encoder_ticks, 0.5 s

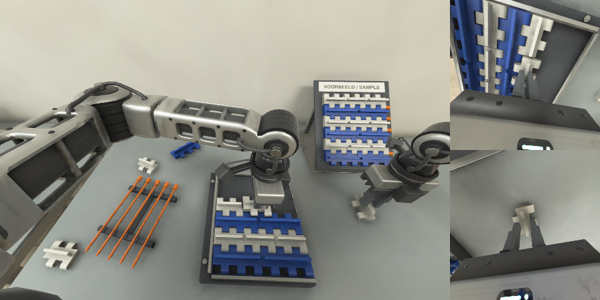R joints 97 67 -114 108 -93 72 -144, 403 -323 39, 0 0 -100, 10 -100 0, 21. L joints 81 11 -90 106 -99 91 13, 335 -29 71, -1 1 -100, 99 14 -1, 5. Torso joints 435. Base. Head 10 45. Camera 120 14 450, 70 12 -71, 17 -99 0
3149,2808,751,3280,987,2872,410,21,2967,2169,1019,3251,924,3080,2197,5,435,0,0,2048,2159,2559

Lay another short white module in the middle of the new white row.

3135,2803,747,3274,979,2857,411,21,2956,2170,1006,3247,909,3069,2195,0,435,0,0,2048,2159,2559
